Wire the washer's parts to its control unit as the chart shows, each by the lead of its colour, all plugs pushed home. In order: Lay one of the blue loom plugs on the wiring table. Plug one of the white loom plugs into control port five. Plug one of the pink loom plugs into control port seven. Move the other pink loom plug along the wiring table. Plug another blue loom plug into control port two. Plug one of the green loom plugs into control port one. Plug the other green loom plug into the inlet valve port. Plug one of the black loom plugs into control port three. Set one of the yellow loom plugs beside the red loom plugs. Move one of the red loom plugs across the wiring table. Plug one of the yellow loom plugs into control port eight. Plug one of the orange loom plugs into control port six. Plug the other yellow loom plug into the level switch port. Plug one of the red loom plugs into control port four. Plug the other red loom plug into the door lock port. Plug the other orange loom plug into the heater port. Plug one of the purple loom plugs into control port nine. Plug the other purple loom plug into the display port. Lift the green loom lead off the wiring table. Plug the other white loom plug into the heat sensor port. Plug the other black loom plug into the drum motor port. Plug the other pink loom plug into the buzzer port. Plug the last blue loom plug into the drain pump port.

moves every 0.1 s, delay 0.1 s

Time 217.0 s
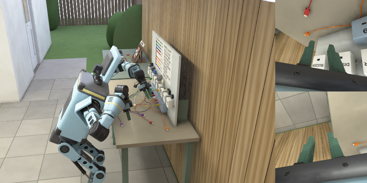C524 R482726652520598503486500599030e440716596 L524743758541582460567503574029e463698846

L496543473499513499500e516522488
L497542478499512499500e514524490
L497537482499509500500e511521492
L497528487499507500500e508517494
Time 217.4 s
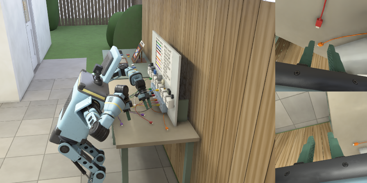C524 R482726652520598503486500599030e440716596 L522760747533582453580503561029e469708841

L498519491499505499500e505511496
L499510496
hold
L500500500
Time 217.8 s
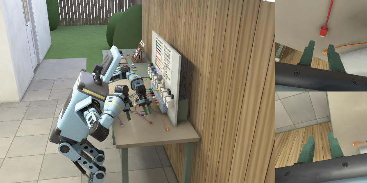C524 R482726652520598503486500599030e440716596 L521767744531581450583503556029e470711839

hold
L501501499
L504508496500500499500
L507517492500500498500
L510526489500499498500
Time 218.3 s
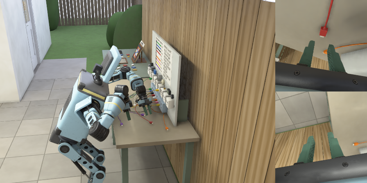C524 R482726652520598503486500599030e440716596 L522770742532581450583502556029e472713837

L510530488501499497500
L507525491
L504518494
L502510498
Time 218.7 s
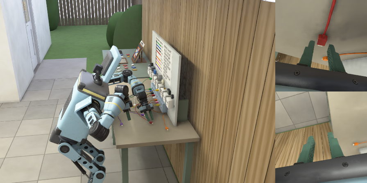C524 R482726652520598503486500599030e440716596 L526781738534580451582499557029e475719832

L500503500
hold
hold
L500500500500500500470
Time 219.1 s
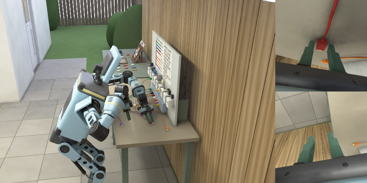C524 R482726652520598503486500599030e440716596 L526783738535580451582499557029e475719832

hold
hold
hold
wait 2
L500490501500499500500
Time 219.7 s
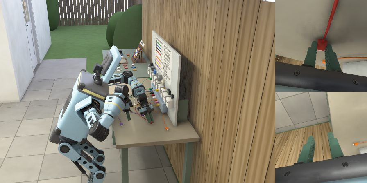C524 R482726652520598503486500599030e440716596 L526783738534580451582499557019e475719832

L500479503500498500500
L499469508500494500500e495476505
L498463514501489501500e491472509
L497458522501485501500e488470512
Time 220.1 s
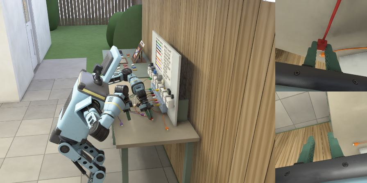C524 R482726652520598503486500599030e440716596 L526770741539580455577499564019e473711835

L496459528501483502500
L495461532501482502500
L494461533501482502500
L494461533501482502500
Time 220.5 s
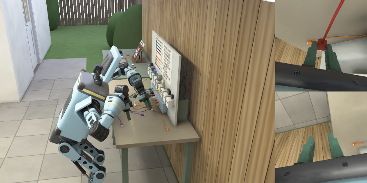C524 R482726652520598503486500599030e440716596 L524753754547582467557500582018e465699842

L494462533502482502500
L494466531502484502500
L495471527501486502500e484482508
L497478520500490501500e487485505
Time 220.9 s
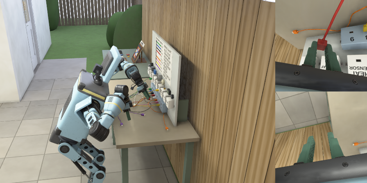C524 R482726652520598503486500599030e440716596 L521738768551584480536500593018e458691847

L498485513501493501500e492490503
L499493507
L500498502500499500500
hold
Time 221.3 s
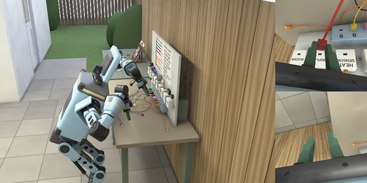C524 R482726652520598503486500599030e440716596 L521734771552584484530500595019e455688848

hold
hold
B500502500
B500505500
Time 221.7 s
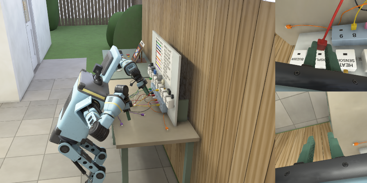C524 R482726653520598503486500599030e440716596 L521734771552584484530500595018e455688849

B499508500
B499511500
B499514500
B498517500
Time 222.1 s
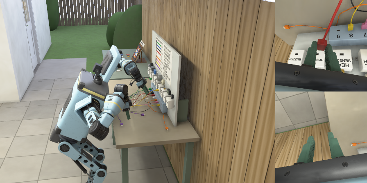C524 R481726657520598503486500599030e439716600 L520734776552584484530500595018e454688853

B498519500
B498522500
B498525500
B497528500
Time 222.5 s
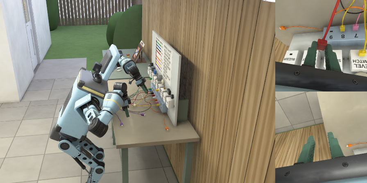C524 R479726666520598503486500599030e436716610 L517734785552584484530500595018e452688862

B497530500
B497531500
B497533500
B497535500
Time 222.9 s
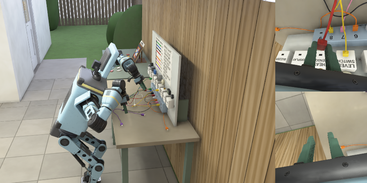C524 R476726679520598503486500599030e433716623 L514734798552584484530500595018e449688876

B497536500
B497537500
B496539500
B496539500
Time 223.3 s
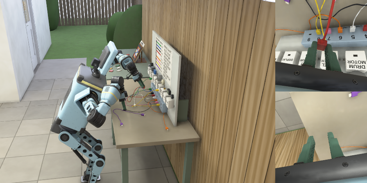C524 R472726695520598503486500599030e429716639 L510734814552584484530500595018e445688891

B496539500
B497539500
B497539500
B497539500
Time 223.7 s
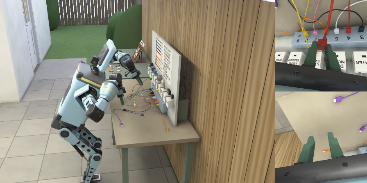C524 R468726712520598503486500599030e425716656 L506734831552584484530500595018e441688908

B496538500
B496537500
B497536500
B497534500
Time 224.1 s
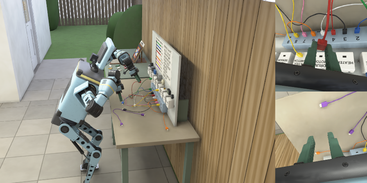C524 R464726728520598503486500599030e422716672 L502734847552584484530500595018e437688924

B497532500
B497531500
B497529499
B498526499
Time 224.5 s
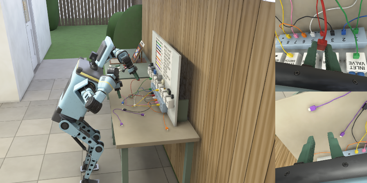C524 R461726742520598503486500599030e418716685 L499734861552584484530500595018e434688937

B498524500
B498522501
B498518500
B499515500
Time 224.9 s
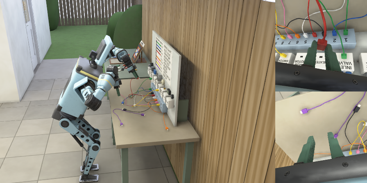C524 R459726751520598502486501599030e416716694 L497734870552584484530500595018e432688947

B499513500
B499510500
B499506500
B500503500
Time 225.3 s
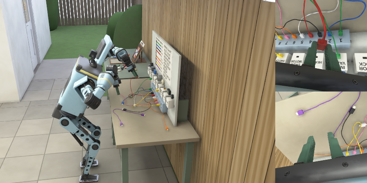C524 R458726756520598502486501599030e415716698 L496734874552584484530500595018e431688951

hold
hold
hold
hold
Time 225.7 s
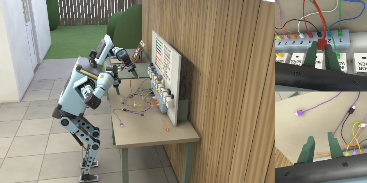C524 R458726755520598503486500599030e415716699 L496734874552584484530500595018e431688951

L504501508500497500500
L510502517500494501500
L516504527500491501500
L520505534500488501500
